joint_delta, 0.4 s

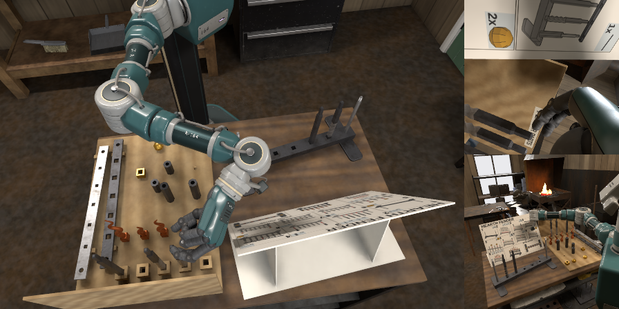R joints 95 52 -94 73 22 -107 20, 576 -527 209, -54 -74 -40, 81 -59 0, 29, tips 15 25 124, 24 69 126, 6 69 125, -10 40 66, -21 39 59. Torso joints 563. Base. Camera 799 -569 823, -39 36 -85, 72 70 -4

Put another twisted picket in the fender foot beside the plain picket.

R484489502450498513509501t500500500i500500500m500500500r500500500l499500500
